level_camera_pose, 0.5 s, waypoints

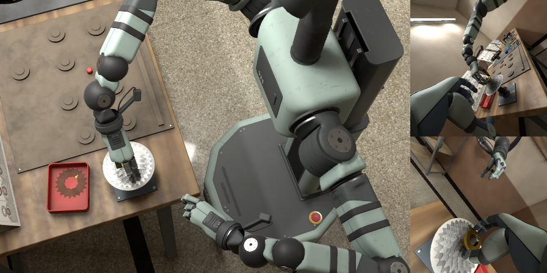R -168 1459 522, 0 100 0, 37 0 -93, 44, tips 13 11 105, 20 67 105, 5 67 105, -9 34 55. L -2 1423 379, -37 88 29, 70 47 -54, 38, tips 13 -5 96, 13 -75 97, 5 -36 62, -8 -34 56. Base. Camera 2453, 1 93 37, 100 -1 0
R458865380500600500537500407044t500500500i500500500m500500500r500500500 L500856345463588529570547446038t500500500i500500500m500500500r500500500 B500500500

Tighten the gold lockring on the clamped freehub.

R458865381500600500599500486044 L500856345462588529570548447038t500500499
